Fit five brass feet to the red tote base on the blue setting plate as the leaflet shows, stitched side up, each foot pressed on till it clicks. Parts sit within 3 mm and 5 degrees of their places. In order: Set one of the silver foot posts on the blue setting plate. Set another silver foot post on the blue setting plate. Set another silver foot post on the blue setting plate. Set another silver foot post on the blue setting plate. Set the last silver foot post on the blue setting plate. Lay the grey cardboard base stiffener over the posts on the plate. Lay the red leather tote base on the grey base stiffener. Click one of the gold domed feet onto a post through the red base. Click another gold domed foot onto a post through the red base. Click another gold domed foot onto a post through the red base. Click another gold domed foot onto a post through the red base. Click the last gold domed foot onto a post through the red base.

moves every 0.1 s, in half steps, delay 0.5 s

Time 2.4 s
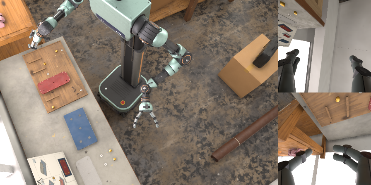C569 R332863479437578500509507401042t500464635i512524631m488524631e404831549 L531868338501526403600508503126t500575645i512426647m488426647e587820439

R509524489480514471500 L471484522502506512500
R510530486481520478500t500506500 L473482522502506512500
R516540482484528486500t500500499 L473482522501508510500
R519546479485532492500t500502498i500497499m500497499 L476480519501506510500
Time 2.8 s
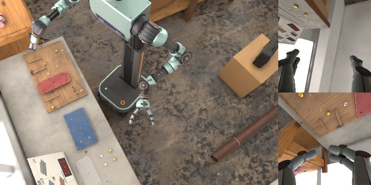C569 R333868476456590494500494400026t500474629i512517631m488517631e397828548 L525866342494527404599515498126t500575645i512426647m488426647e587820442

R519546477487534494500t500502500i500499500m500499500 L478480517501506510500
R519546477487534494500t500503499i500498499m500498499 L478480519501506510500
R517546477487536494500t500502501i500501500m500501500 L478480519499506510500
R517546479487536494500 L478480519499506510500
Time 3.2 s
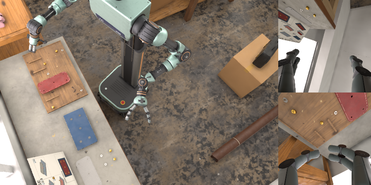C569 R336877472470595487481481404019t500480629i512516631m488516631e396828547 L518862347487527405597523494126t500575645i512426647m488426647e587821446

R517546477487536494500 L478478519499506510500
R517546477487534494500 L482478517501504508500
R517546477487536494500 L484478514501504508500
R517546477487536494500 L484480514499504508500
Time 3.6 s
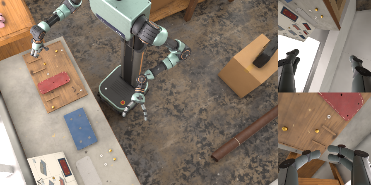C569 R339885468471595486460474412015t500483629i512515630m488515630e403834540 L514859350482527405595530491126t500575645i512426647m488426647e587820449

R519544477487536494500 L484480514499504508500
R519544477487536494500 L486480514499504508500
R519544477487534494500 L488480514499504506500
R519542475487534492500 L488480514499504506500
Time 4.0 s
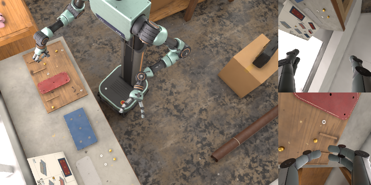C569 R342895463472595484438470428015t500483629i512516630m488516630e409839533 L509854353478526406593535488126t500575645i512426647m488426647e586820452

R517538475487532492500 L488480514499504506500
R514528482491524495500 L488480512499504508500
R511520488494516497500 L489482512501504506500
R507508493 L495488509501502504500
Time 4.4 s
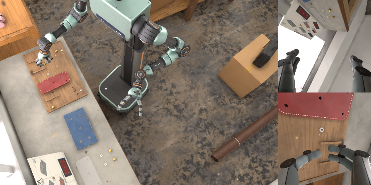C569 R346905458473595483420468449015t500483629i512516630m488516630e414842527 L506851356474524407590540485126t500575645i512426647m488426647e586820454

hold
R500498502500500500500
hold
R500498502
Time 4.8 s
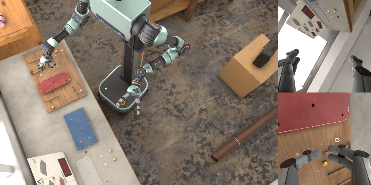C569 R349911454473595481411468467015t500483629i512516630m488516630e417843522 L503847358470523407588545483126t500575645i512426647m488426647e586820456

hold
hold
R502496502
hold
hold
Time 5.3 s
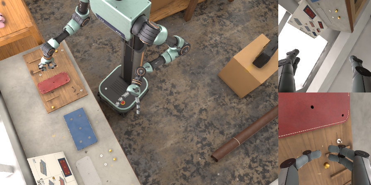C569 R349912453474595481411469468015t500483629i512516630m488516630e417843522 L503846359470523407588545483126t500575645i512426647m488426647e586820457

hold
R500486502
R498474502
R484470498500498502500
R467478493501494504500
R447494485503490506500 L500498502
